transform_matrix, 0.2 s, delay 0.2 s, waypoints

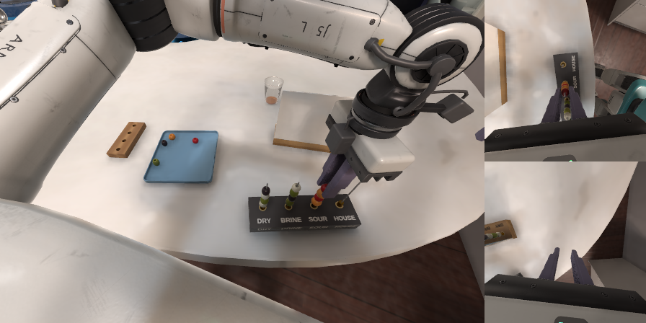R 599 -395 177, 0 0 -100, -24 -97 0, 30. L 388 -75 120, 0 0 -100, -91 -42 0, 19. Base. Head 20 51. Camera 142 26 444, 60 22 -77, 34 -94 0
right matrix: 0.971 -0.238 0.003 0.599 -0.238 -0.971 -0.001 -0.395 0.003 0.000 -1.000 0.177; gripper: 0.030
left matrix: 0.417 -0.909 0.001 0.388 -0.909 -0.417 0.000 -0.075 0.000 -0.001 -1.000 0.120; gripper: 0.019
base: 0.000 0.000 0.000
head: 0.347 0.883

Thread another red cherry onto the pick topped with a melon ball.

right matrix: 0.971 -0.238 0.003 0.599 -0.238 -0.971 -0.001 -0.395 0.004 0.000 -1.000 0.178
left matrix: 0.413 -0.911 0.001 0.388 -0.911 -0.413 0.000 -0.074 0.001 -0.001 -1.000 0.119; gripper: 0.031
